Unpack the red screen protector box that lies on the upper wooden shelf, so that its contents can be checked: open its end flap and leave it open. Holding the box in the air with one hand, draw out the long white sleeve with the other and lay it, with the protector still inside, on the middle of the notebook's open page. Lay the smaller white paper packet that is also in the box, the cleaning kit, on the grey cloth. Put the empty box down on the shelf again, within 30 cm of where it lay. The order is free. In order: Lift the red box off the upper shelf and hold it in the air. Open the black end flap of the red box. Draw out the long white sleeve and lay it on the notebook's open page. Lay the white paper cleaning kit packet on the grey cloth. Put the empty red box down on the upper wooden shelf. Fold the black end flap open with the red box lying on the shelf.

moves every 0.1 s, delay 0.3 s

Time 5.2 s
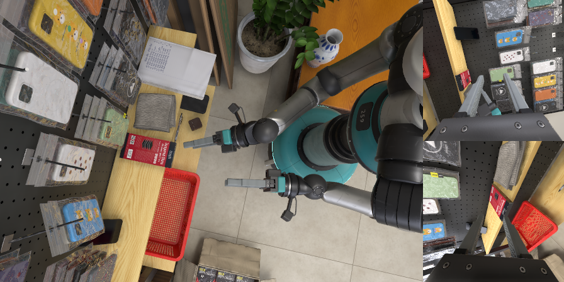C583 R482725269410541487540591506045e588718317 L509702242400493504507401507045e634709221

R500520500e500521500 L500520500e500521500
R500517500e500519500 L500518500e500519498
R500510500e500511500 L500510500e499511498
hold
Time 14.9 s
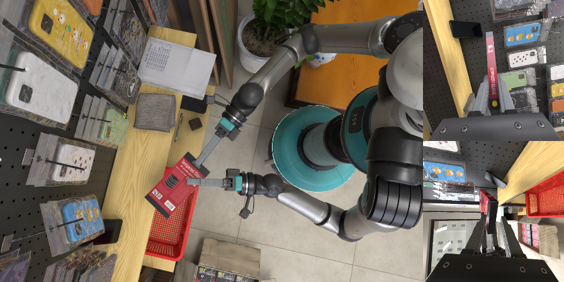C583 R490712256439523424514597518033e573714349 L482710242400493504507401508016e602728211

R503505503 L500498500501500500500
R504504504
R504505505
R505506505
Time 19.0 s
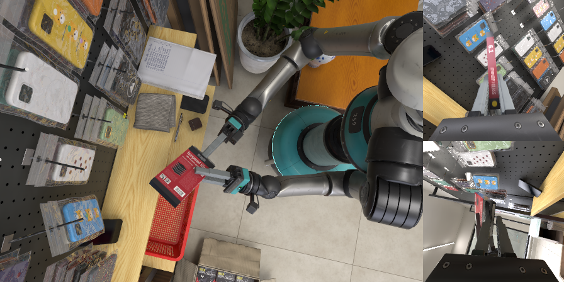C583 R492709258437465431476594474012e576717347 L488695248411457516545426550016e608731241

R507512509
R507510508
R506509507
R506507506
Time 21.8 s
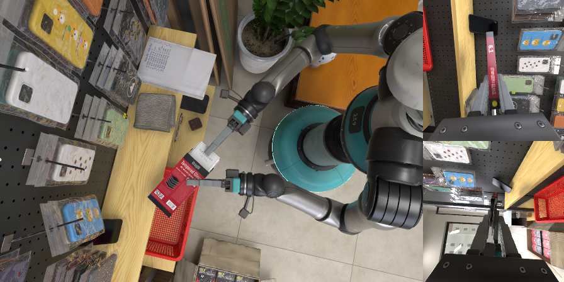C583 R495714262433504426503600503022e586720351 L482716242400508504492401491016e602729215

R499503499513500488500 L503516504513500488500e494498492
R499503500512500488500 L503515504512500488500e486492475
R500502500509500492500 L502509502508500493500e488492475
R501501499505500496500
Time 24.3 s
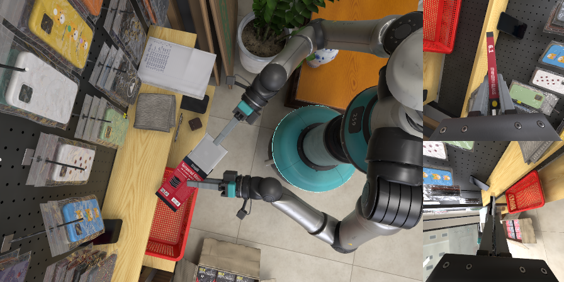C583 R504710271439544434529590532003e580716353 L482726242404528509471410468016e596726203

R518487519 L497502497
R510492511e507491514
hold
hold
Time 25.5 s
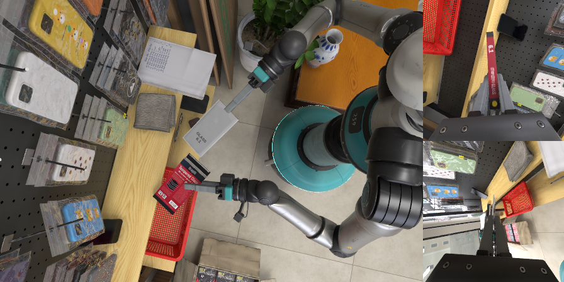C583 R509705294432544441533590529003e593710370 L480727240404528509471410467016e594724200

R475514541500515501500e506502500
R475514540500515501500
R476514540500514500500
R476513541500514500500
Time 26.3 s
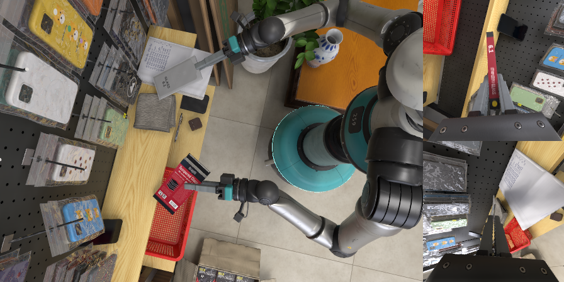C583 R487717330413542475541591512003e599712370 L480727240404528509471410468016e594724200

R491517509e497504493
R495515502e499505493
R497511500500500500513e499503496
R500507499500500498500
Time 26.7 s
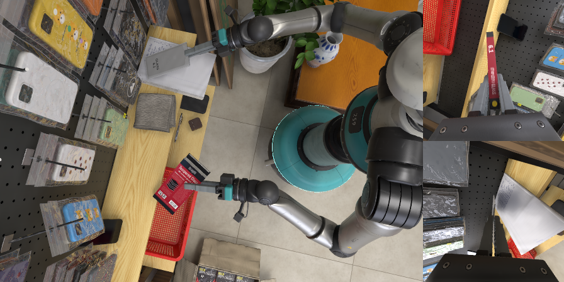C583 R479725342410542488542591506003e597715366 L480727240404528508471410468016e594724200

R502504500501500495517
R503506500501500492500
R503511500501500488504
R503515500502500485500
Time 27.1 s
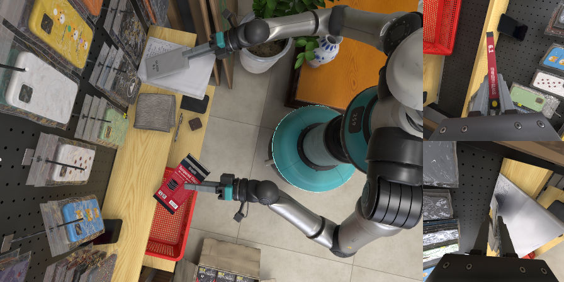C583 R478729342411544488544590506020e596716364 L480727240404528508471410468016e594724200

R504517500502500485500
R503516500502500486500
R502513500502500488500
R500509500
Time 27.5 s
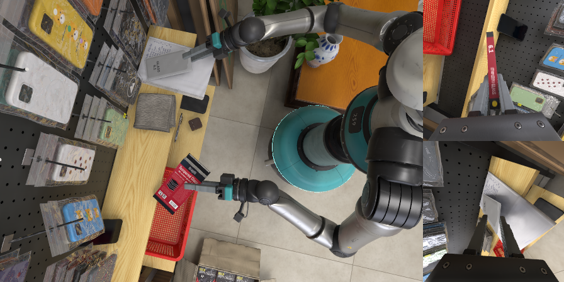C583 R479734342421560489559580508028e591714365 L480727240404528508471410468016e594724200

R499505500499498496503
hold
hold
hold
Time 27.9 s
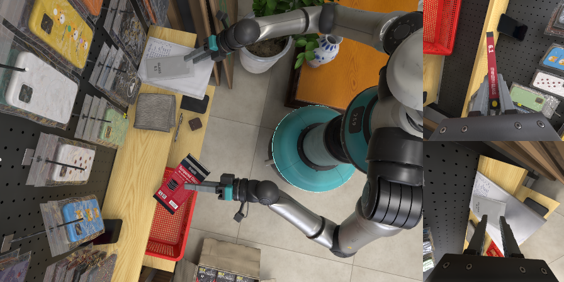C583 R480739342428569493569572509028e587713364 L480727240404528508471410468016e594724200

hold
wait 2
R503502500
R508502500
R512500502
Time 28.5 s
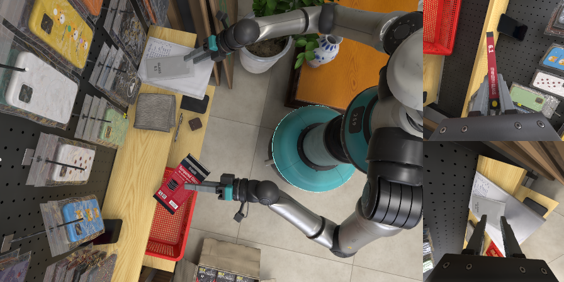C583 R480739342428569493569572508031e587712364 L480727240404528508471410468016e594724200

R513497502
R512495501
R509493501500499500500
R505495500e503496506
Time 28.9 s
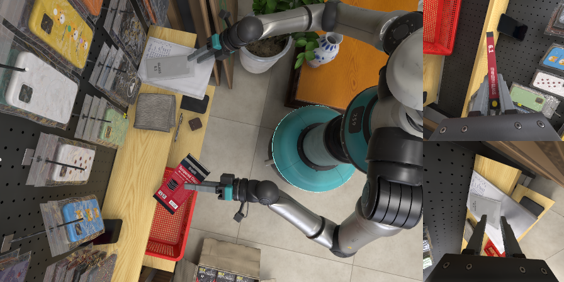C583 R484739343430571491570571509031e589712366 L480727240404528509471410468016e594724200

hold
hold
hold
R501495488499497502500 L500496500498500502500
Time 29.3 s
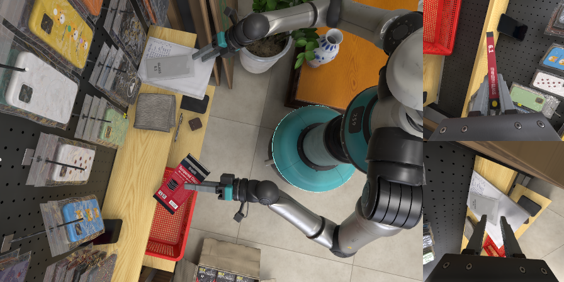C583 R488737343430571491570571510031e592711369 L480727240404528508471410468016e594724200

R502491474497494505503 L500492500495500504500
R503488462496491507500 L500489500492500507500
R503485453496489509500 L500487500490500509500
R504483449495488510500 L500486500490500510500
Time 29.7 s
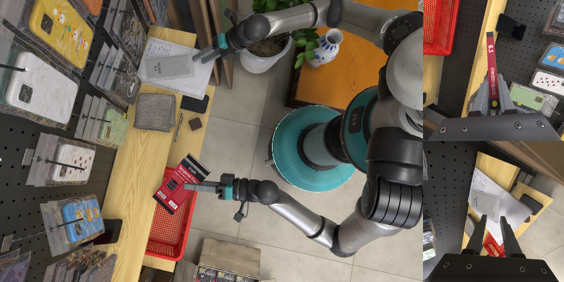C583 R488735339429569487568573511031e592711369 L480726240404526508473409470016e594724201

R505483448495487510503e500506492 L500485501490500510500
R505482448495487510500 L500485500489500510500
R505482448495487510500 L500485500489500510500
R506483448494487509500 L500485500490500509500e503501502
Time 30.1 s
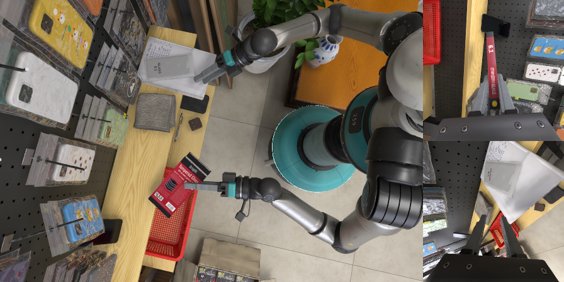C583 R490729319424557471555582516037e594715365 L480720240401514505485402483016e596725203

R506482449494487509504 L501485501490500509500e502501502
R506482449495487510500 L501485501490500510500
R506482449495487510500e490504486 L500486500490500510500
R506482449495488510500e488502486 L500488500492500508500
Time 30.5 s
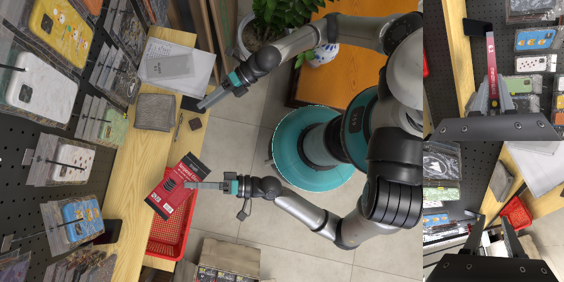C583 R492721296424543451539590518040e592718360 L480713240400501504499400500016e598726205

R506484450495488509503 L500491500494500506500
R501488456496490507500 L500495500
R496493464497493506500 L500498500499500501500
R493498475498496503500
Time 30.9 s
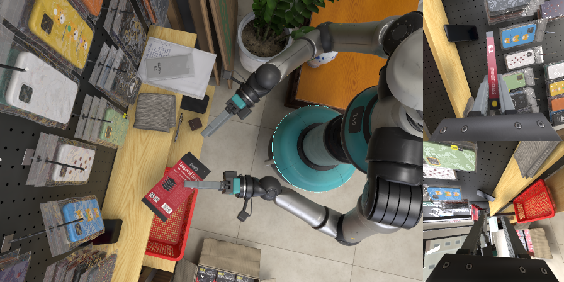C583 R495713273429528435522596517044e588720353 L481708240401488504512402513016e600727208

R492501486 L501498501499500501500
R495501494 L502492502494500505500
L503485504489500510500
L504482505487500512500e511508530
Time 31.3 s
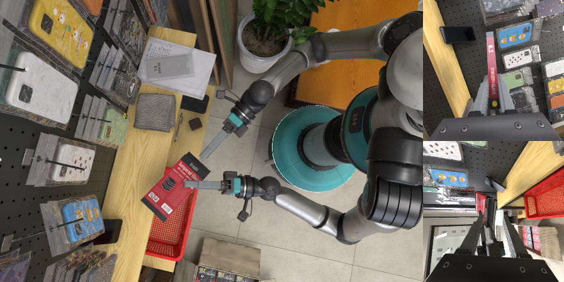C583 R493711259434520427514598515044e581721345 L481707241401486505514402516016e600727209

L505485506488500512500e514510547
L504493504492500507500e510506537
Le504502516
Le500500502
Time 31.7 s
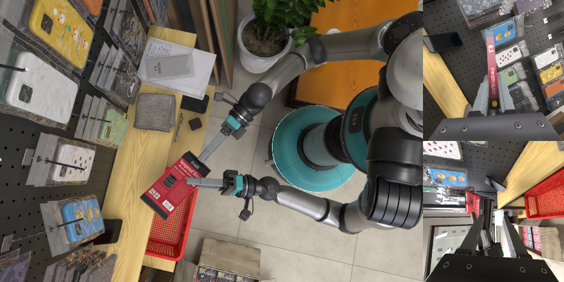C583 R492711258434521427514598515044e580721344 L482700242404473508528409531016e603729216

Le499500500
Le499500500
Le500500500
Le500500500
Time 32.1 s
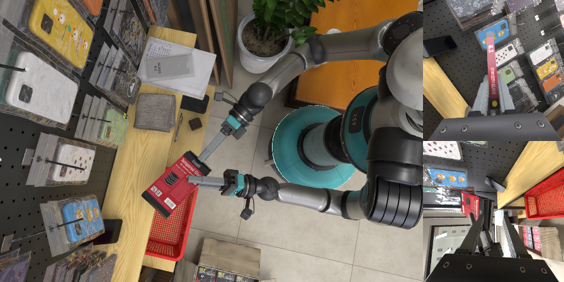C583 R492711258434521428514598515044e580721344 L483699243405470509531412535016e605731225

Le500500500
Le500500500
Le500500500
R500500500500500500494 L500500499501500500500
R500501500 L498505497505500496500e496498481
R500503500500500500486 L496511495510500491500e492495468
R501504500 L495517495512500488500
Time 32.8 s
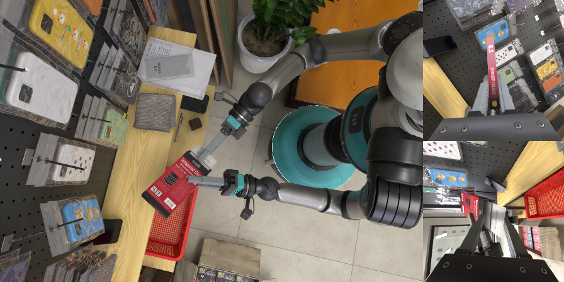C583 R492711258434521428514598515044e580721344 L483699243405470509531412535016e605731225

R501505502500500500489 L495518496512500488500
R501506501 L496518496513500488500
R500505501500500500491 L497518497514500487500
R500505501 L498518498513500487500
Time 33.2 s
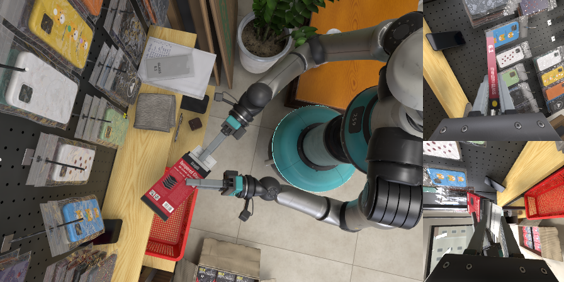C583 R492712258434521428514598515028e581721344 L482703241402479506521405523016e603729216

R501505500500500500490 L499519498513500488500
R501504500 L500518500512500489500
R501503501 L501515501511500490500
L500509501507500493500
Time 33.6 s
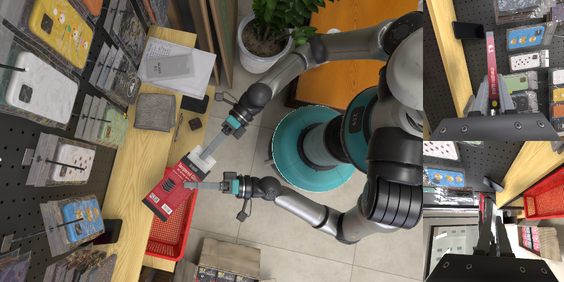C583 R493714259434521428514598515010e582721344 L480712240400497504503400503016e599727208

R501501500 L500503500
R504500504 L500501499
R509497510
R515495517 L499500498
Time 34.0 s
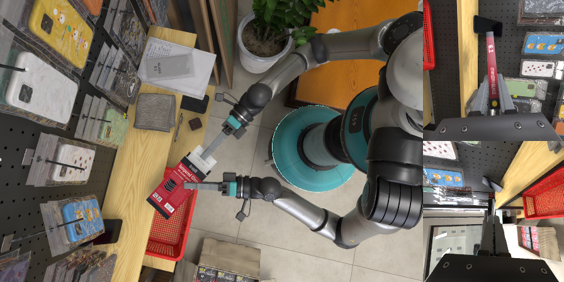C583 R493716259434521428514598515002e582721345 L480718240401511504489401488016e598726206

R520493523 L498500498
R524492526e521494529 L498500498
R525492527e521491531 L498500498
R523493525e522490528 L498500498
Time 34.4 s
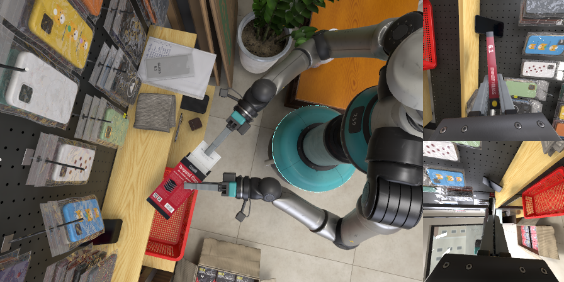C583 R497715263434521428514598515002e586722348 L480718240401511504488401488016e598726205

R521494523e521489525 L498500498
R514495515
hold
hold
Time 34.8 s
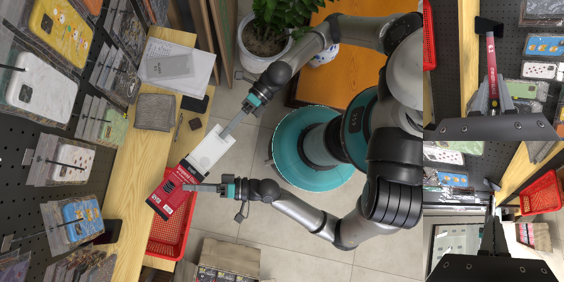C583 R507712275434521428514598515002e596718361 L479718239401511504488401488016e597726205

R500500500
L500500500501500500500
hold
hold
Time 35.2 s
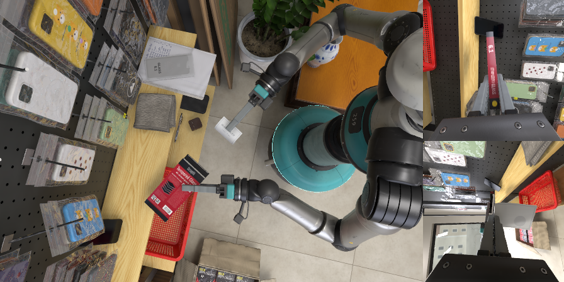C583 R511710279434521428514598515002e599716365 L479718238401511504488401488016e597726204

hold
hold
hold
hold
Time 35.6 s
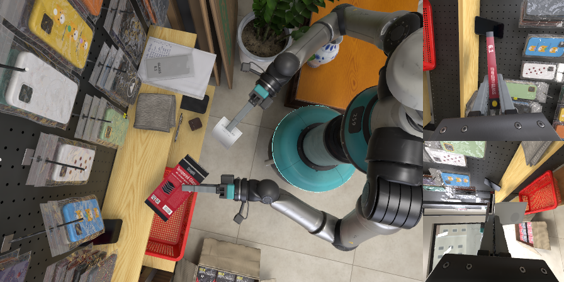C583 R511710279434521428514598515002e599716365 L479718238401511504488402487016e597726204

hold
hold
hold
hold
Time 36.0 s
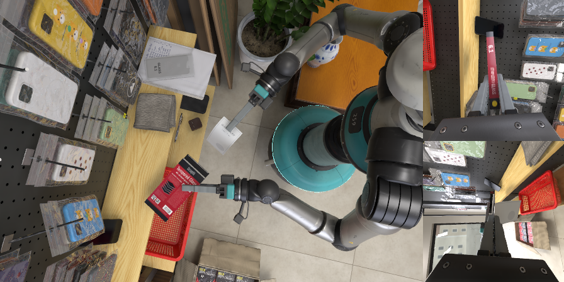C583 R511710279434521428514598515002e600716365 L479718238401511504488402487016e597726204

hold
hold
hold
hold
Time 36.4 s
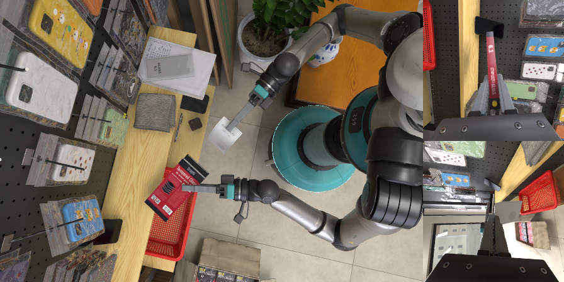C583 R511710279434521428514598515002e599716365 L479718238401511504488402487016e597726204

hold
hold
hold
hold
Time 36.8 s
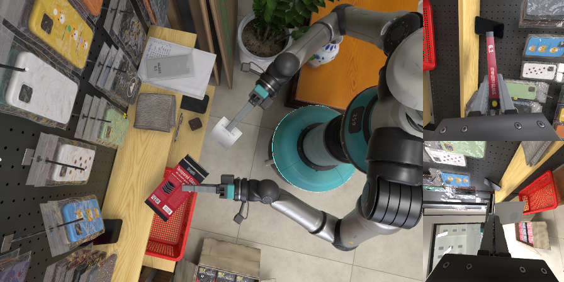C583 R511710279434521428514598515002e599716365 L479718238401511504488402487016e597726204

hold
hold
hold
hold
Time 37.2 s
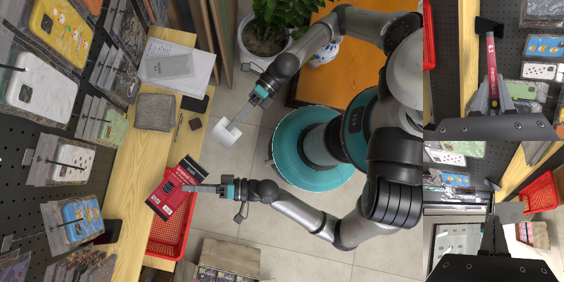C583 R511710279434521428514598515002e599716365 L479718238401511504488402487016e597726204

R489501503500502501500
R477501507500505501500
R467500509499507501500
R460501512499509501500e482504486
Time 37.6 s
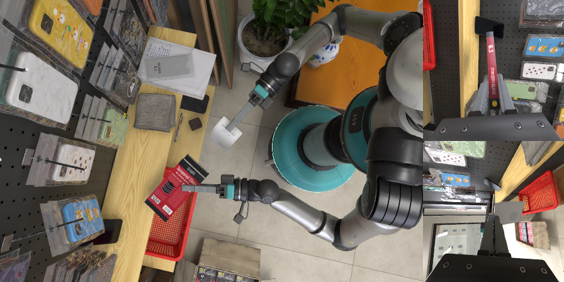C583 R511710279434521428514598515002e599716365 L479718238401511504488402487016e597726204

R456502513499509501500
R456501513499509501500 L500501501500501500500
R456500513500510501500 L498502502500504501500
R457501513500510501500e479502480 L495504504499508502500
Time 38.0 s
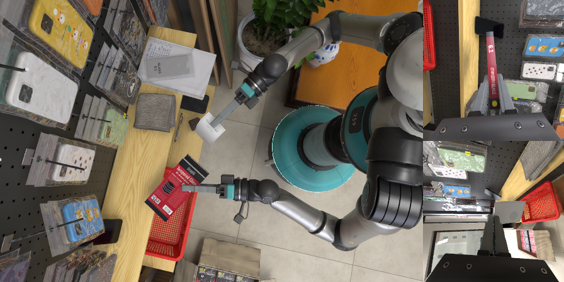C583 R497711283427519434514598513002e594718361 L479718238401511504488402487016e597726204

R457502513499510501500e479499481 L492507505499512502500
R457502513499510501500e478498480 L490508507499515502500
R457501513499510502500 L490508508499517503500
R457502513499510501500 L490508508499517503500
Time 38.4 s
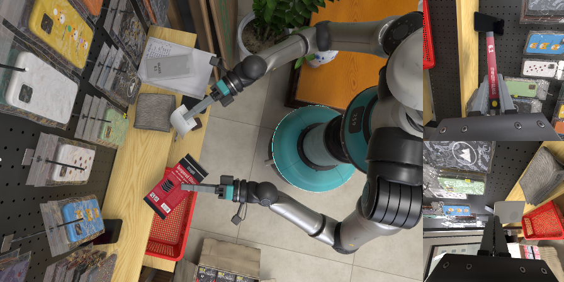C583 R478711288418517445514598510002e584719353 L478719239401510510489401488016e596725202

R457502514500510501500 L491508507500517503500
R461503513500509500500 L491509507499517502500
R483511511501506498500 L491509508499517502500
R506520508502502495500e506504501 L491508507499516503500
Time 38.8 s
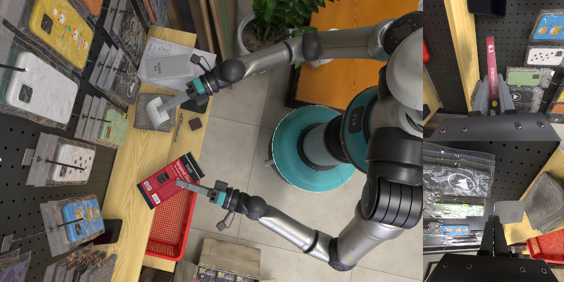C583 R458712294411515457513599506002e574717343 L473723243406506534491401492016e590719191

R518524508503501492500e513507508 L492508507499516503500e477494500
R520524508504500489500e513507509 L492509507499517502500e477497505
R520525508504500487500e510505508 L493510507499517502500e474497508
R519525508505500486500 L493509507499517503500
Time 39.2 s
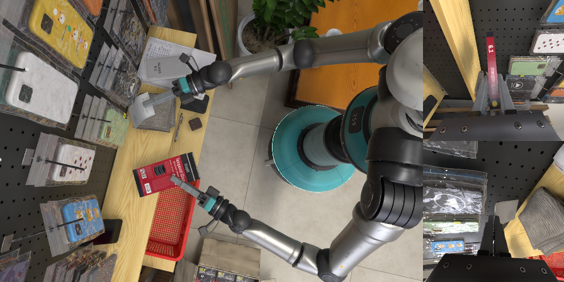C583 R450717299408518465517598507002e570716338 L469727246418503556493400496016e580713186

R516525506506500485500 L492508507499517503500
R513525504505500485500 L493508506499516502500
R508520502504499488500 L495507505499513502500
R505515502503499491500 L496505504499510502500
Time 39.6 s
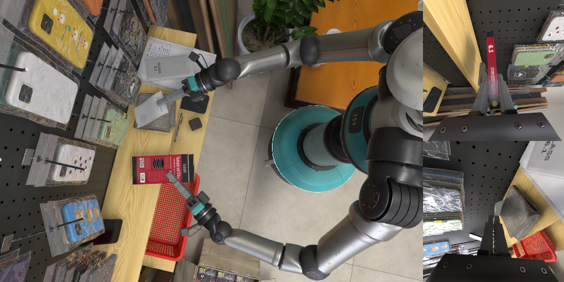C583 R459727302413537467535593513002e575718342 L466731249435501576497400498016e568711190

R503508501502500495500
L499501501
hold
hold
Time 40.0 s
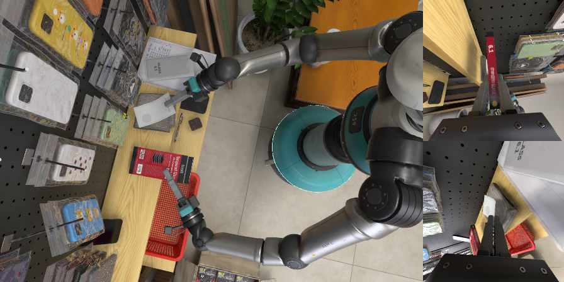C583 R463736304422554470551584519002e573717343 L463734251451500587500400500016e555709197

R499496500501500496520
R500492500502500493500
R500493500502500495500
R502498500
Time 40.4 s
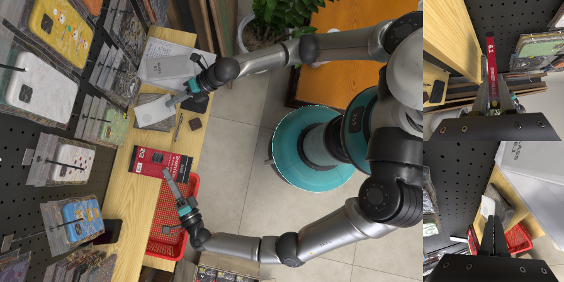C583 R463737304422556471552583520002e573717343 L463734251452500588500400500016e554709198

R507499503
R515498506
R520494508
R520491508
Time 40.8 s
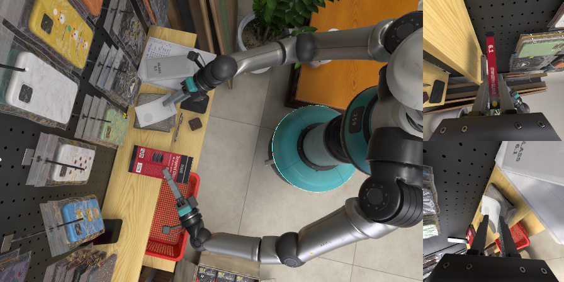C583 R464735304426561472557579522022e570714342 L463734251452500588500400500016e554709198

R512493505
hold
hold
hold
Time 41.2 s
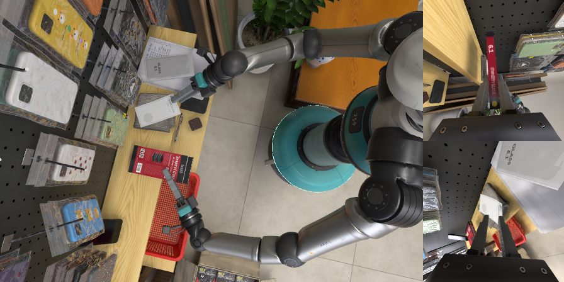C583 R471732307426561472557579522022e576717347 L463734251452500588500400500016e554709198

R500500499
R500500496500499501500
R501499489499496502500
R501498480498493504500
R502497470497490506500e501501499
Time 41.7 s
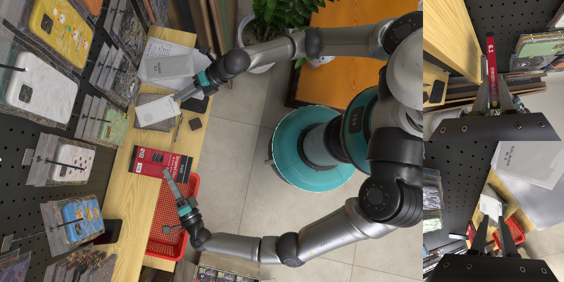C583 R472732307426561472557579522022e576717347 L463734251452500588500400500016e554709198

R504495461495487508500
R507491453493485510500
R511488447492483512500
R513483445490484515500
